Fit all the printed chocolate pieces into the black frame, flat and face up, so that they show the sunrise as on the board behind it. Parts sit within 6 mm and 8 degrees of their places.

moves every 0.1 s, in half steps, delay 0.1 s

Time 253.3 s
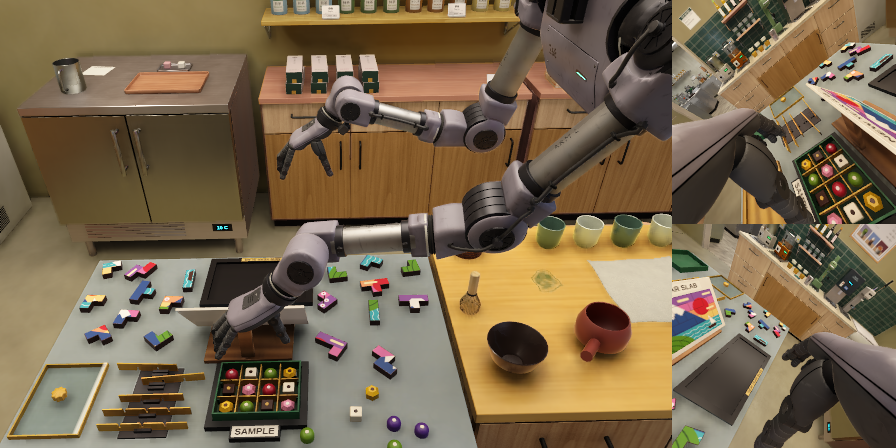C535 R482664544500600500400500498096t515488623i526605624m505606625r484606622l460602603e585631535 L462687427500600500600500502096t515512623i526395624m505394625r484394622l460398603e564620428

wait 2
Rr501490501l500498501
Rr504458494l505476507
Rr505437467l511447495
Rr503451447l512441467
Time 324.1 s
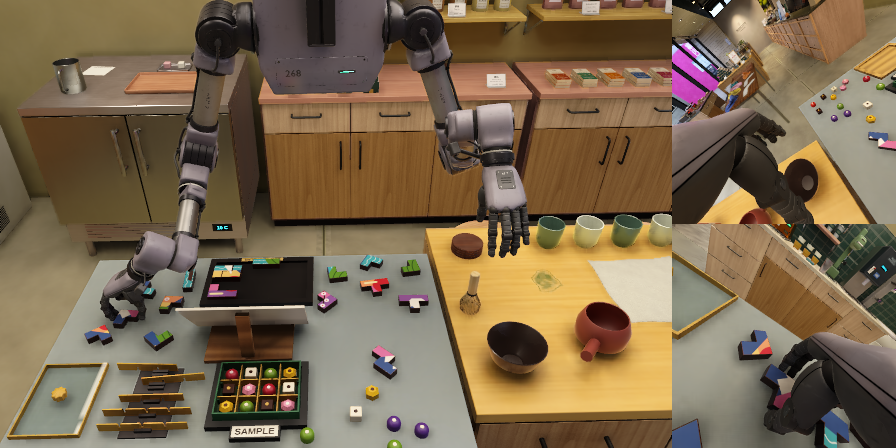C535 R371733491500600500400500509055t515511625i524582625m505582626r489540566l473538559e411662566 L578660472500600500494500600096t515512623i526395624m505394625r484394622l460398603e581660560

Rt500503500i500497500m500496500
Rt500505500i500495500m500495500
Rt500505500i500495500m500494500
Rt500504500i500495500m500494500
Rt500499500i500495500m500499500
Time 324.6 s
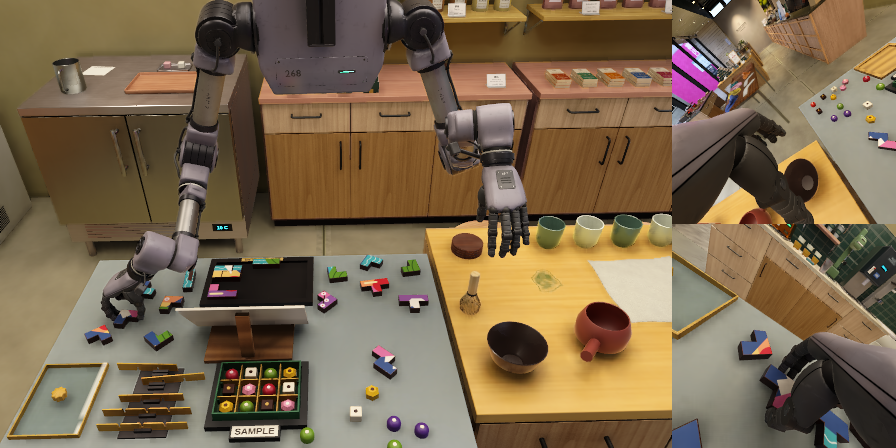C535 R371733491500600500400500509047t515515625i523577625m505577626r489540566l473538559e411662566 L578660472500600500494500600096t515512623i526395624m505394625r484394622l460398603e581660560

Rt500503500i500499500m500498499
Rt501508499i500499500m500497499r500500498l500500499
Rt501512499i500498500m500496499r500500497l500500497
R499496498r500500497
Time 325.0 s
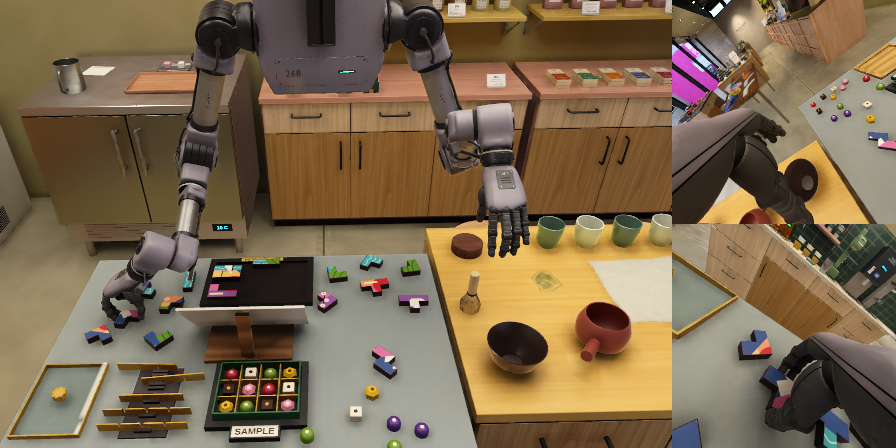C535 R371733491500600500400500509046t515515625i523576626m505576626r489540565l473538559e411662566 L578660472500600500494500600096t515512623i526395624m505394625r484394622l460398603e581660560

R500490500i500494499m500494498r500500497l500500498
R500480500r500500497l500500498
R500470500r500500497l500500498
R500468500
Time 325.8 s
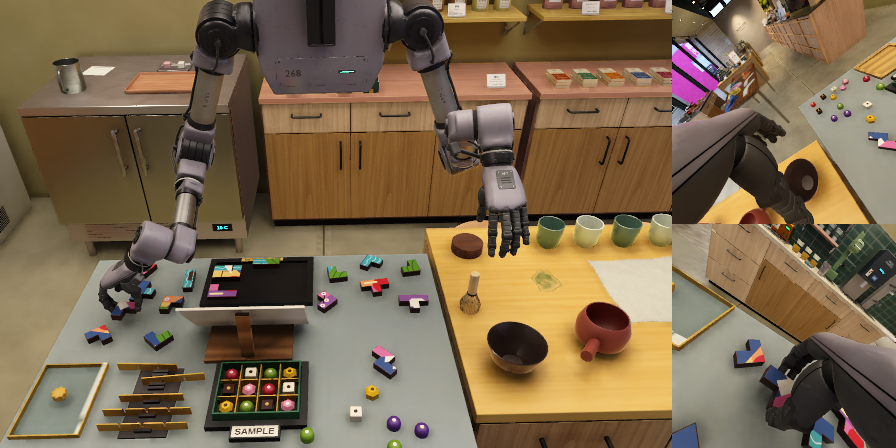C535 R371725490500600500400500506045t514516624i523576625m505575625r488541557l473539553e408660570 L578660471500600500494500600096t515512623i526395624m505394625r484394622l460398603e581660560

R498500501500436500500
R500500503500420500500
R498500501500412500500
R500500500499410498500
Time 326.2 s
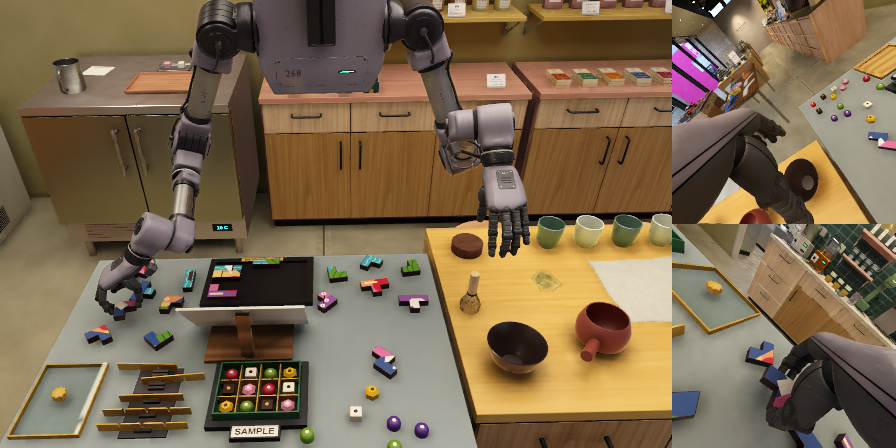C535 R371725491499600500408499461045t514516624i523576625m505575625r488542556l472540552e400655581 L578660472500600500494500600096t515512623i526395624m505394625r484394622l460398603e581660560

R500500500499414498500
R500498500499418498500
R500498500499428498500
R507496492499438498500t502510499r500501500l500501499
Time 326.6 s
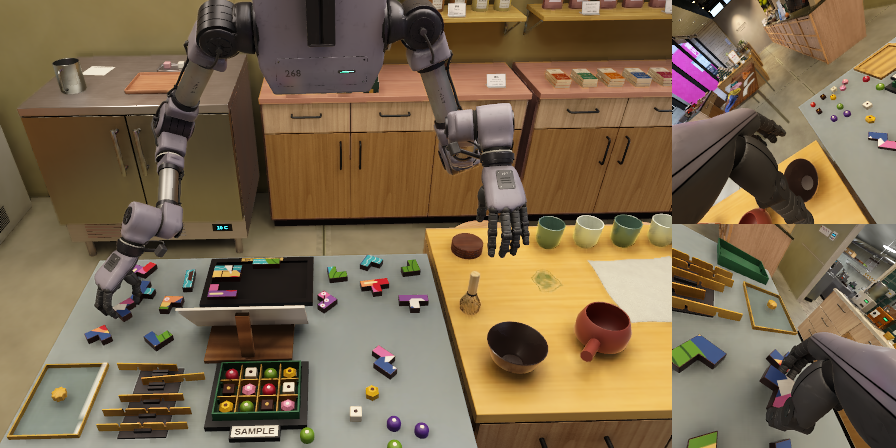C535 R371725491499600500445500416045t514516624i523576625m505575625r488542556l472540552e388645587 L578660472500600500494500600096t515512623i526395624m505394625r484394622l460398603e581660560

R520492480500454500500
R540492460500462500500
R558494444499466498500
R558498444499470498500
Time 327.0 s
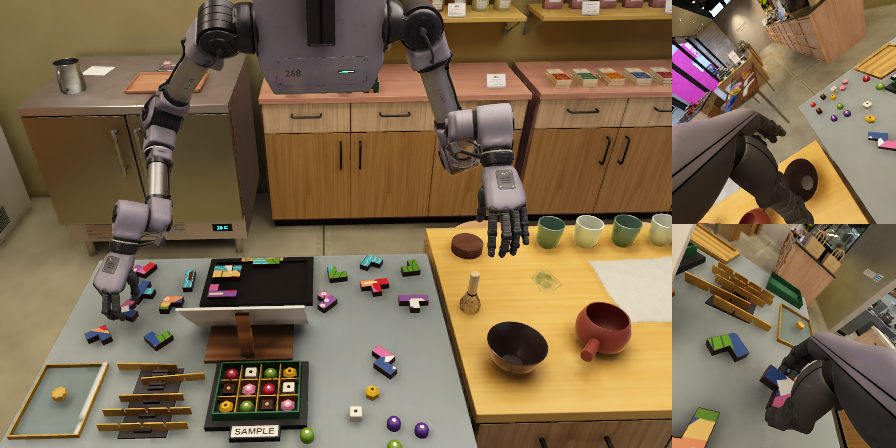C535 R376724485499600500475500403045t515515624i523576625m505575625r488543556l472540551e388646584 L578660472500600500494500600096t515512623i526395624m505394625r484394622l460398603e580660560

R544500456500478500500
R525500476500486500500
R510500490
hold
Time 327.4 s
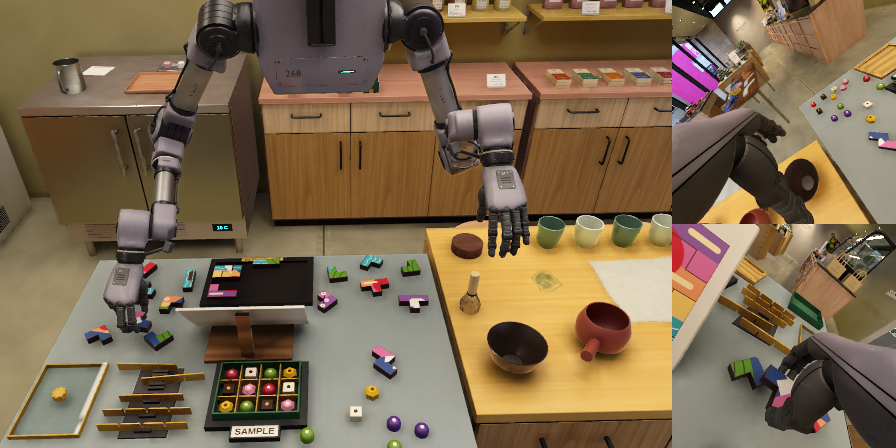C535 R385724478500600500489500401045t515515624i523576625m505575625r488543556l472540551e392651579 L579660471500600500494500600096t515512623i526395624m505394625r484394622l460398603e580660560

hold
hold
B497502501
Rt500511499m500495499 B491507503
B481514506
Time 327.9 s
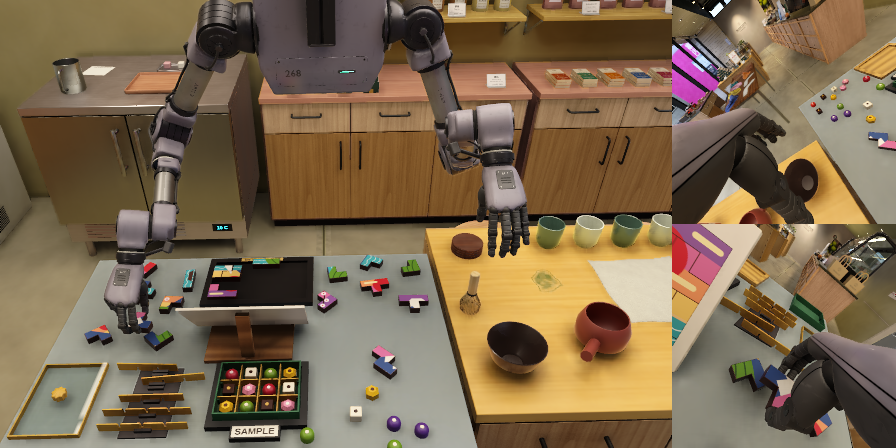C535 R385724478500600500489500401045t515515624i523576625m505575625r488543556l472540551e393651580 L579659472500600500494500600096t515512623i526395624m505394625r484394622l460398603e581660562

B471521510
B461528513
B454533515
B449537517
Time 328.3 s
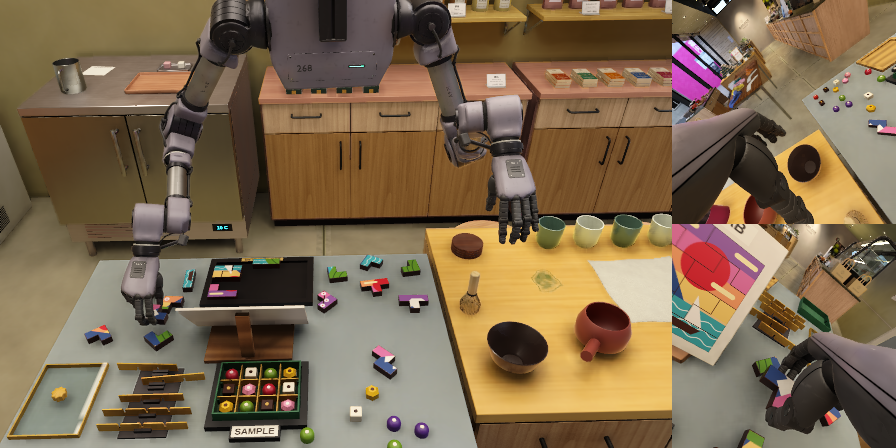C535 R396724488500600500492500400045t515515624i523576625m505575626r488543556l472540551e402651592 L590660488500600500491500600096t515512623i526395624m505394625r484394622l460398603e591660580

B445539518
B443541519
B444540519
B447538518
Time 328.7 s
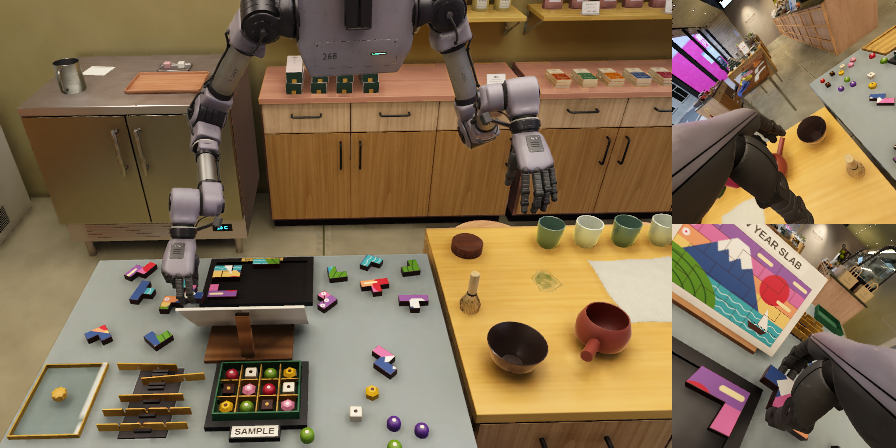C535 R415724507500600500498500400045t515515624i523576625m505575626r488543556l472540551e416651611 L609660517500600500486500599096t515512623i526395624m505394625r484394622l460398603e606660609

B452534516
B458530514
B466525511
B476518508
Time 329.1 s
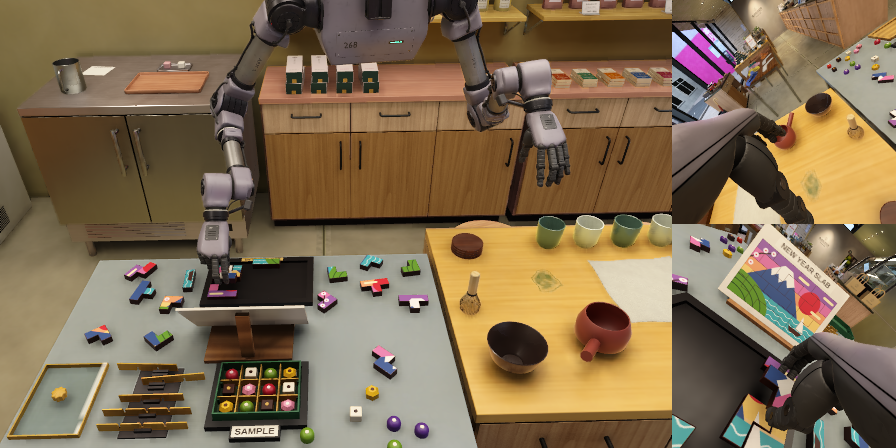C535 R431724524500600500502500400045t515515624i523576625m505575626r488543556l472540551e426651627 L624660543500600500481500598096t515512623i526395624m505394625r484394622l460398603e616660632

R498496494500500500500 B486510505
hold
hold
hold
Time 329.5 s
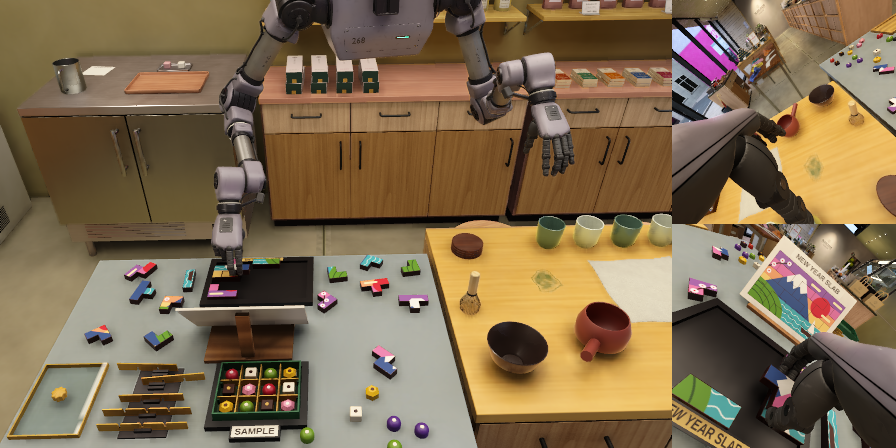C535 R435724528500600500503500400045t515515624i523576625m505575626r488543556l472540551e428651630 L628660549500600500480500598096t515512623i526395624m505394625r484394622l460398603e617660637

hold
hold
hold
hold
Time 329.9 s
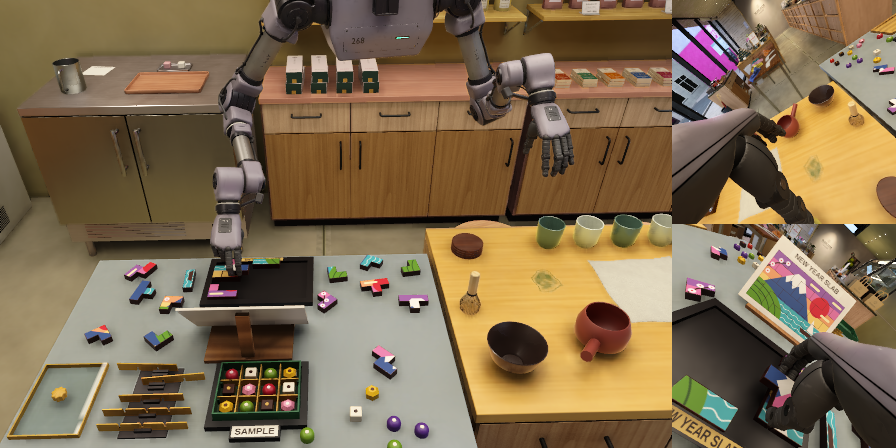C535 R435724528500600500503500400045t515515624i523576625m505575626r488543556l472540551e428651629 L627660549500600500480500598096t515512623i526395624m505394625r484394622l460398603e617660637

R500500500500486500500
R500500500500470500500
R497498500500446500500
R498500501502426499500
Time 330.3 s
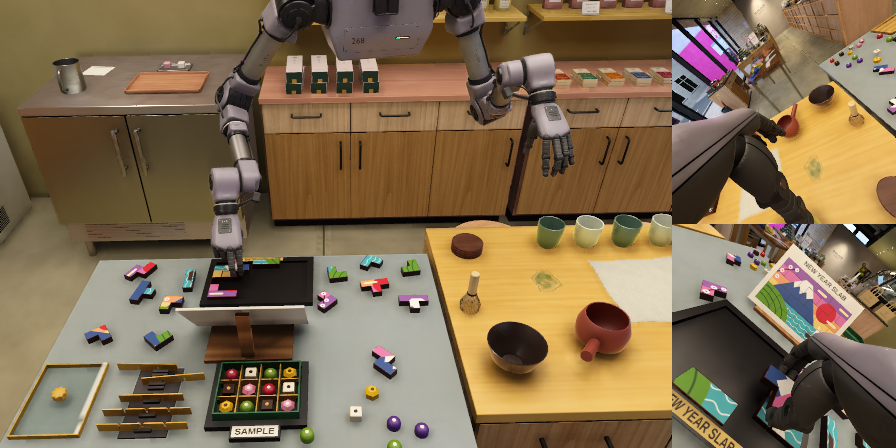C535 R435724528500600500523500403045t515515624i523576625m505575626r488543556l472540551e423648627 L628660549500600500480500598096t515512623i526395624m505394625r484394622l460398603e617660637

R499500498502416499500
R499498498500412500500
R502498499500414500500
R500498500500414497500
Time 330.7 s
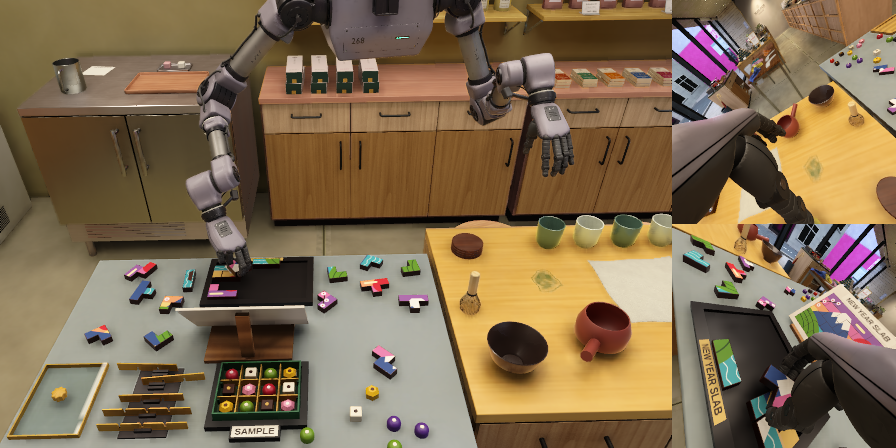C535 R435724528499600500574501433045t515515624i523576625m505575626r488543556l472540551e415641616 L628660549500600500480500598096t515512623i526395624m505394625r484394622l460398603e617660637

R502498499500422497500
R503496498502432499500
R517500489502446499500
R532500476502458499500
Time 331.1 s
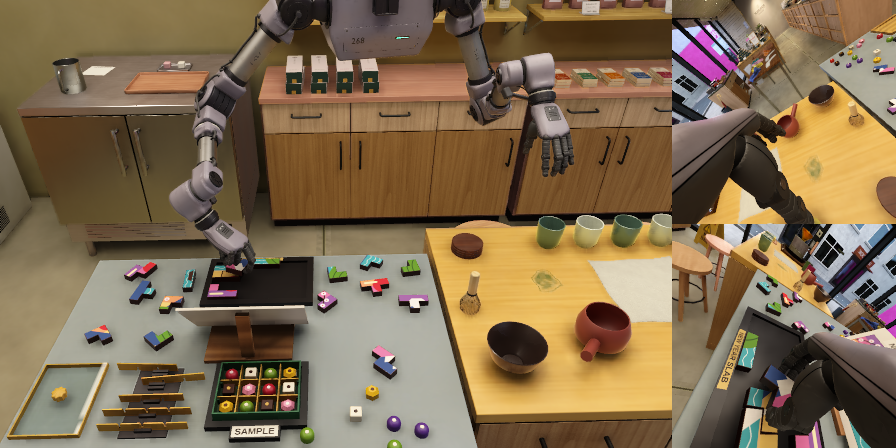C535 R436724527500600499597500475045t515515624i523576625m505575626r488543556l472540551e419644604 L627660549500600500480500598096t515512623i526395624m505394625r484394622l460398603e617660637

R552500460502464499500
R564500451501468502500
R559508455501474502500
R540514470501482502500
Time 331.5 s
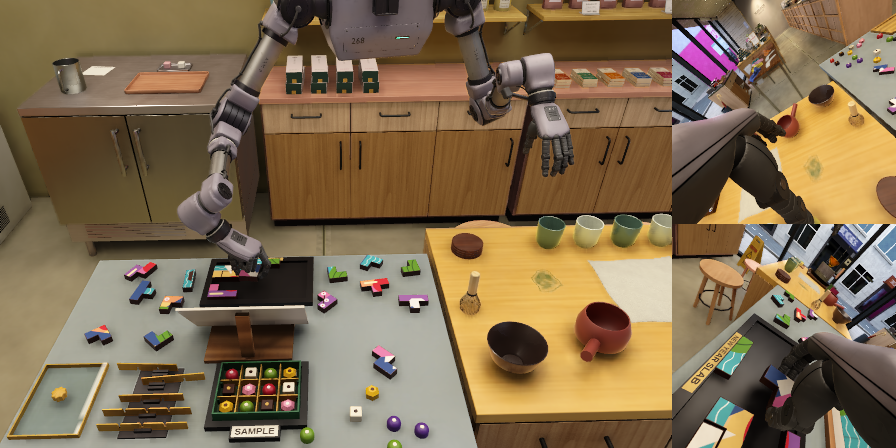C535 R447724518500600500600500497045t515515624i523576625m505575626r488543556l472540551e433651591 L628659549501600500480500598096t515512623i526395624m505394625r484394622l460398603e617660637

R517510487
R505504496500496500500
hold
R500500500500500500500
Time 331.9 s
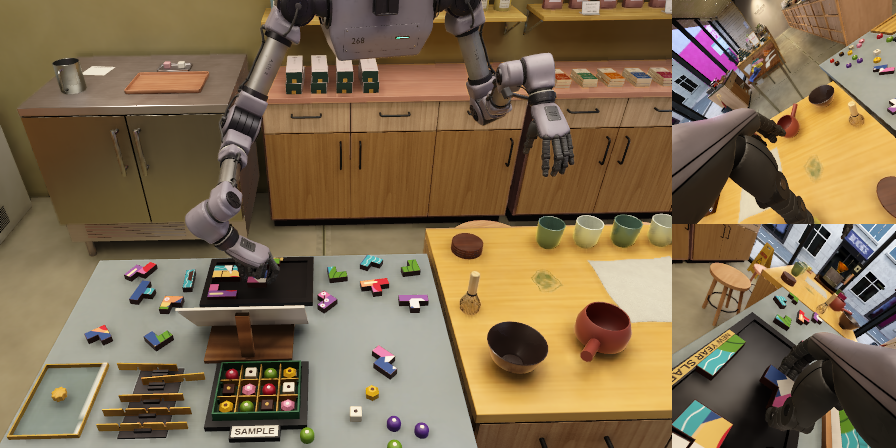C535 R449726517500600500600500502045t515515624i523576625m505575626r488543556l472540551e437652588 L628660549500600500480500598096t515512623i526395624m505394625r484394622l460398603e617660637

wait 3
R500502500
R500508500500498500500
R502512499500496500500
R502512499
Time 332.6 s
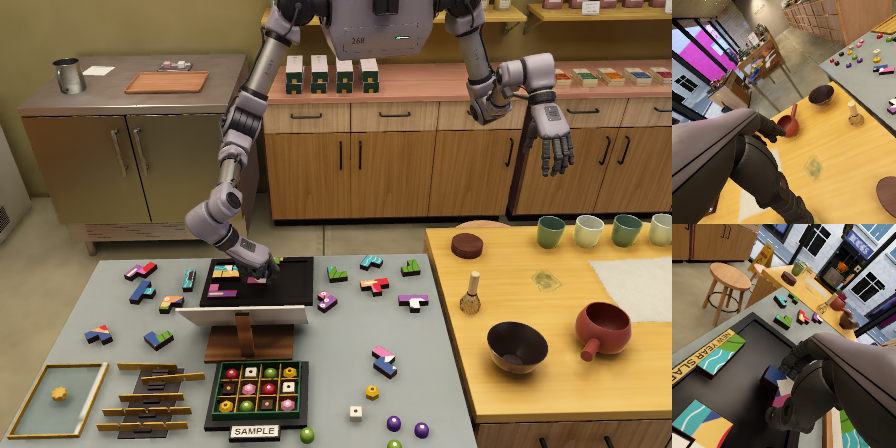C535 R449727517500600500600500503045t515515624i523576625m505575626r488543556l472540551e438652587 L628660549500600500480500598096t515512623i526395624m505394625r484394622l460398603e617660637

R500510500
R498512501
R500512500
R502510499
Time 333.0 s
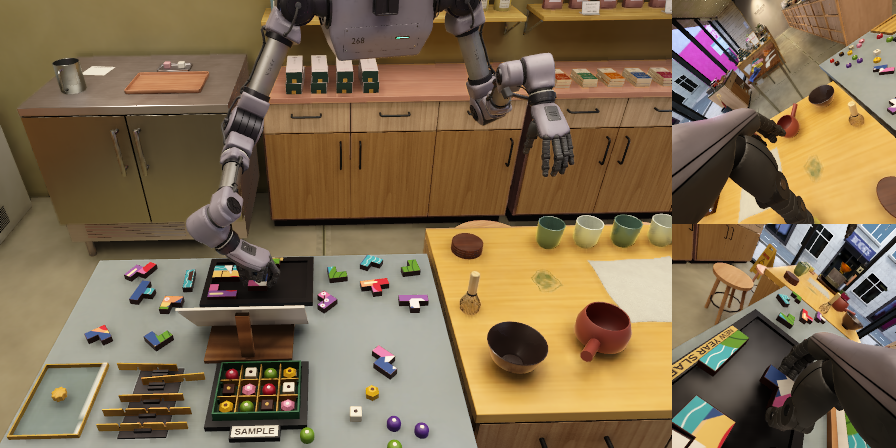C535 R449729517500600500600500504045t515515624i523576625m505575626r488543556l472540551e439653586 L628660549500600500480500598096t515512623i526395624m505394625r484394622l460398603e617660637

R500508500
R500506500
R500504500
hold
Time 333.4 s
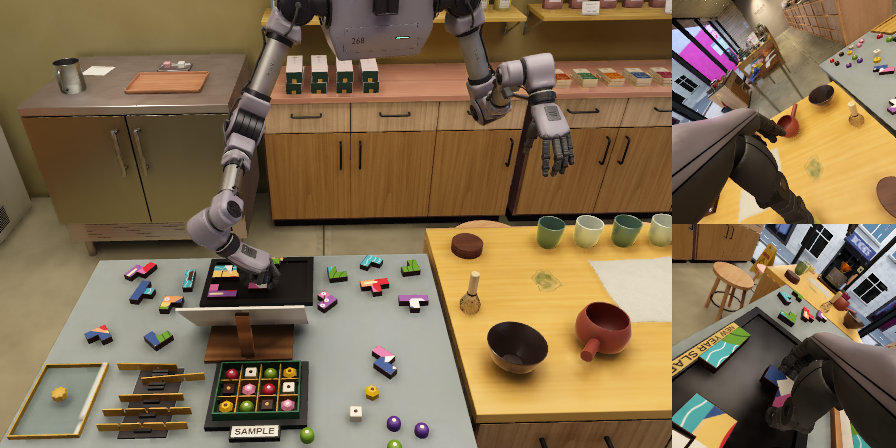C535 R450731517500600500600500504045t515515624i523576625m505575626r488543556l472540551e440653585 L628660549500600500480500598096t515512623i526395624m505394625r484394622l460398603e617660637

hold
Rt500508499i500496499m500496499
R499502498t500503500i500499500m500498500
Rt500499500i500501500m500501500
